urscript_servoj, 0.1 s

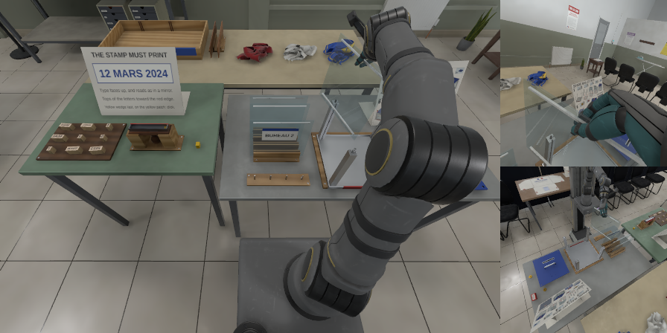R joints 23 14 10 81 -26 38 73, 603 -163 485, 50 17 -85, 43 -90 7, 0, tips 14 35 105, 17 46 105, 3 44 105. Torso joints 579. Base. Head 0 56. Camera 11 158 819, 56 0 -83, 0 -100 0
servoj([0.3963, 0.2449, 0.1662, 1.4216, -0.4476, 0.6642, 1.2749])
rq_move(255)
set_thumb([0.014, 0.035, 0.105])
set_index([0.017, 0.046, 0.105])
set_middle([0.003, 0.044, 0.105])
set_torso([0.579])
set_base([0.000, 0.000, 0.0000])
set_head([-0.0009, 0.9779])

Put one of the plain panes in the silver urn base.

servoj([0.3340, 0.2582, 0.0911, 1.4076, -0.5857, 0.7383, 1.4962])
set_thumb([0.017, 0.055, 0.097])
set_index([0.017, 0.034, 0.100])
set_middle([0.004, 0.037, 0.102])
